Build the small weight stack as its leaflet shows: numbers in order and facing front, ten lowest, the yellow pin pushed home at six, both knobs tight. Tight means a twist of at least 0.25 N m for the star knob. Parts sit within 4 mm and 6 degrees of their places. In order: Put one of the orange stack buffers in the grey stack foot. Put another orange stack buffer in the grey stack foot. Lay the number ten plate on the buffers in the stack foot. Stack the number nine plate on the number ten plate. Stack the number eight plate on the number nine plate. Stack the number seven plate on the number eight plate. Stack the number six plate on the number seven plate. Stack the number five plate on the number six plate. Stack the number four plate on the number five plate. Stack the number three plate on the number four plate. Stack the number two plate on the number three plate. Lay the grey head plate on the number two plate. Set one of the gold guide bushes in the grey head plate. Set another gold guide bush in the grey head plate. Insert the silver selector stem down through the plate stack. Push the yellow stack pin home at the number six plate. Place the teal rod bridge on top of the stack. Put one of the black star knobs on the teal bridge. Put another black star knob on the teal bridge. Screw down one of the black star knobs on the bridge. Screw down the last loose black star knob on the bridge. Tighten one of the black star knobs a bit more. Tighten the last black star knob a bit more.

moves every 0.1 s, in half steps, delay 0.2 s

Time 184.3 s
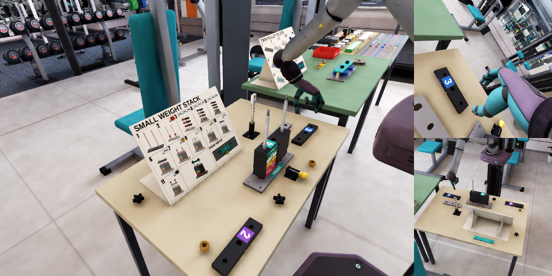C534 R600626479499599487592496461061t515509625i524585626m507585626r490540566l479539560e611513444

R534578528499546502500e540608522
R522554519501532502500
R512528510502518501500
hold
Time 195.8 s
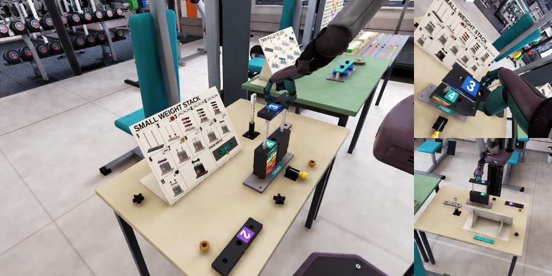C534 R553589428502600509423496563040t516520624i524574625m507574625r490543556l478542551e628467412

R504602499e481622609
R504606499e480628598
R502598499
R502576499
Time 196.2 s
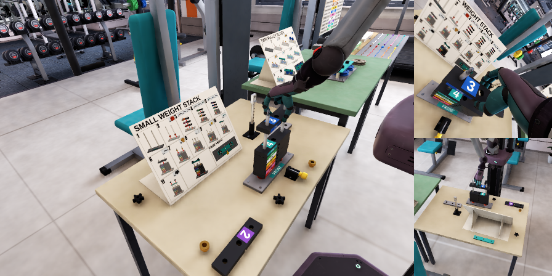C534 R553605428502600509423496564040t516520624i524574625m507574625r490543556l478542551e625488433

R502554499
R502530499
R504514499
hold
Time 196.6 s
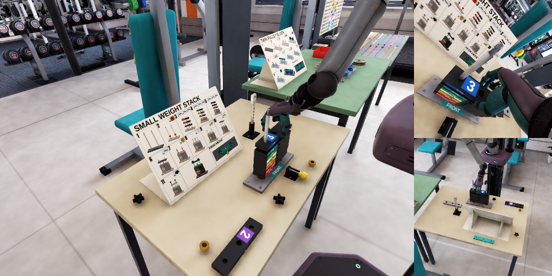C534 R553619428502600509423496564040t515520624i524574625m507574625r490543556l478542551e622501441

R502502501t502532490i498483496m499485495
Rt500511498i499494499m500495499
Rt500499500i500501500m500501500
Rt500497500i500503500m500503500
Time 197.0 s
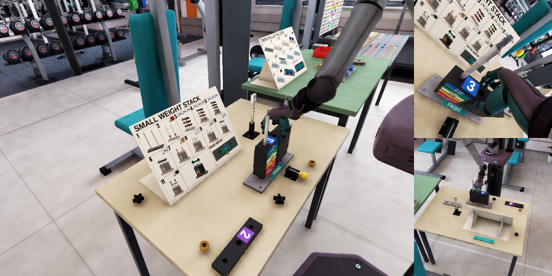C534 R553621428502600509423496564040t515519624i524574625m507574625r490543556l478542551e621502441

Rt500496500i500505500m500505500
Rt500491500i500510500m500510500r500498504l501498503
Rt500493500i500506500m500507500r500499503l501497504
Rt500497500i500502500m500502500r500498507l500499504
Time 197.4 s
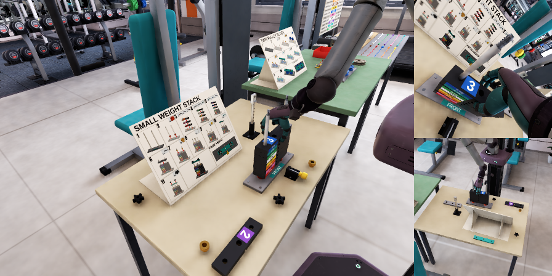C534 R553621429502600509423496564048t516515624i524578625m507578625r490543556l478542551e622502441

Rr500500504l500499502
Rt500502500r500499503l500500502
Rr500500502
Rr500500502l500500502
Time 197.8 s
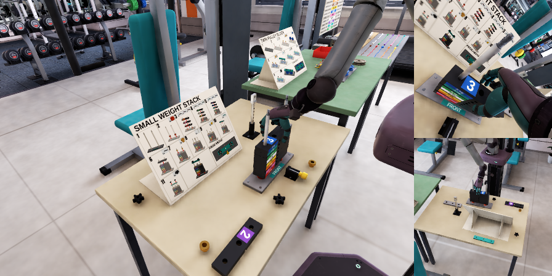C534 R553621428502600509423496564056t516511625i524582625m507582625r490541563l478540556e622502441

Rr500500502
Rr500500502l501500502
hold
Rr500499501
Rl500500501
R501498498
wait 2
R501490498
R502480499500498500500
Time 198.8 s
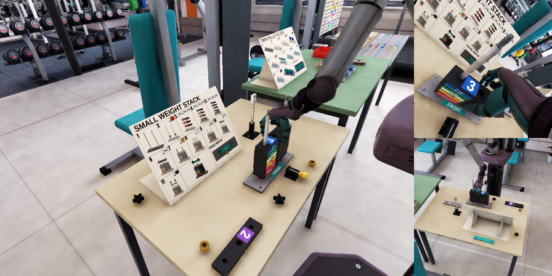C534 R553621428502600509423496564056t516511625i524582625m507582625r490540566l478540559e621502441

R502458499500492500500
R502434501500484500500t499497500i500503500m500503500e529424458
R502406501500470500500e544392432
R502384501500456500500e557370404
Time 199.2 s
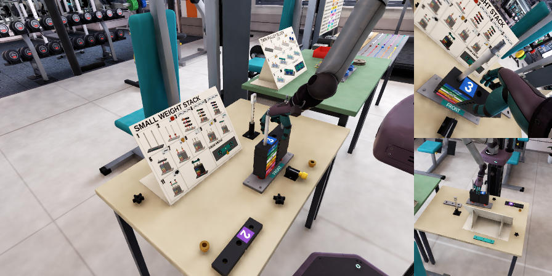C534 R553615428502600509421496561057t515511625i524583626m507583625r490540566l478540559e623495438

R502370499502442501500t500499500e560360376
R501362496502432501500e560372361
R502362494502426501500e555394364
R499368487500424500500e548422383
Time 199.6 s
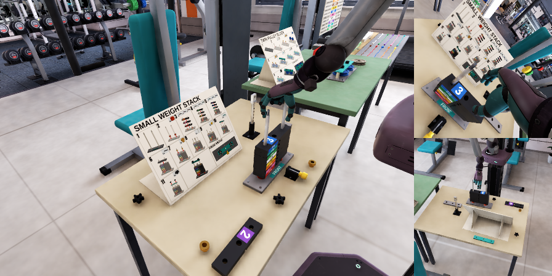C534 R553595429499599510406496534061t515509625i524585625m507585625r490540566l478540559e633473419

R490386470500422500500e536452419
R479412448500422500500
R466444422501424498500
R454470399500424500500
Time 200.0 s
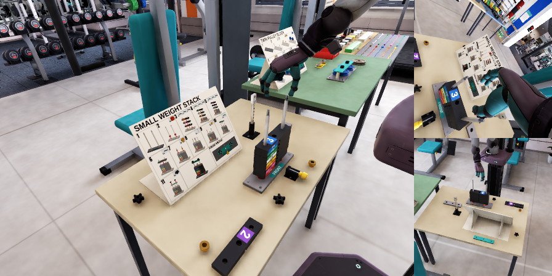C534 R551575424495599510401496490062t515509625i524585625m507585625r490540566l478540559e639462403

R446488385500424500500
R441498377500424500500
R442512382500424500500
R447530387499426502500
